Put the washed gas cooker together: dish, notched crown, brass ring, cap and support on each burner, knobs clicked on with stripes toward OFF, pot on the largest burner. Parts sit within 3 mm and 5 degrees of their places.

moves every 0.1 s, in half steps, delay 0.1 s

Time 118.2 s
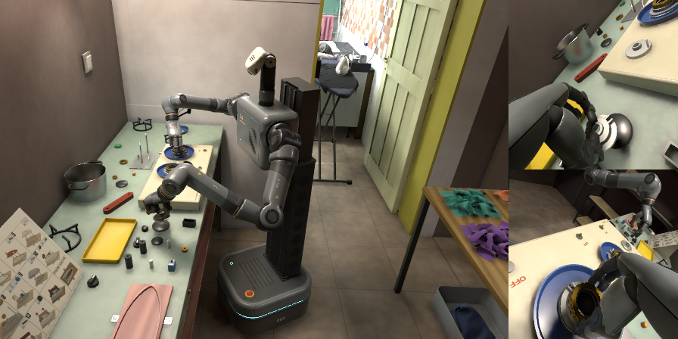C530 R414712667502600500523500403057t516508624i527581625m506580625r487542557e475681738 L418715534499600500589501454006t517470608i525440610m506455563r486457556e520703520

Rt500505500i500498500m500498500 Lt503490496i499511494
Rt500499500i500501500m500501500r500499500
Rt500499500i500501500m500501500r500499500
Rt500498500i500502500m500502500
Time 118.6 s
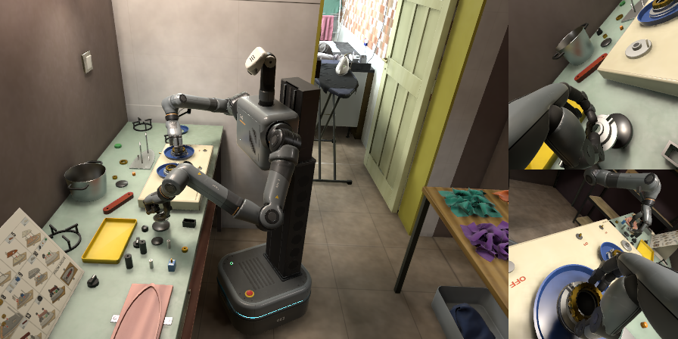C530 R414712667502600500523500403059t516506624i527582625m506581625r487542557e475682738 L418715534499600500589501454006t518470608i525440610m506455563r486457556e520703520

Rt500498500i500503500m500502500
Rt500495500i501507500m500507500r500500502
Rm500508500r500499505
Rt501499500r500499507
Rr500499506
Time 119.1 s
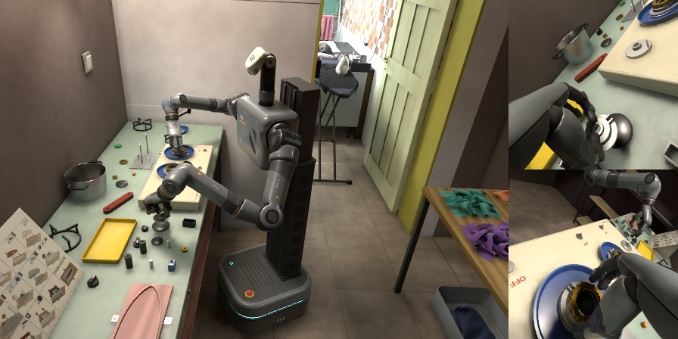C530 R414712667502600500523500403070t516502624i527589625m506587625r487541559e475681738 L418715534499600500589501454007t518470608i525440610m506455563r486457556e520703520

R500498500r500500505
R502484501r500500503
R500468503t500503500i500498500m500497500r500500502
R493452518500506500500t500509500i499492500m500492500
